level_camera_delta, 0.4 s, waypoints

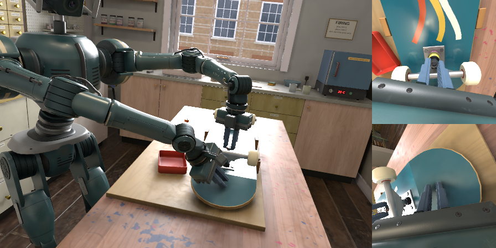R 154 422 736, 64 72 27, -32 57 -76, 11. L 185 361 874, -1 100 0, 87 1 -50, 16. Base. Camera 492, 3 32 95, 100 -10 0

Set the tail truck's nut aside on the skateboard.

R500504500500500501501 L500498500502397500484 B500500500
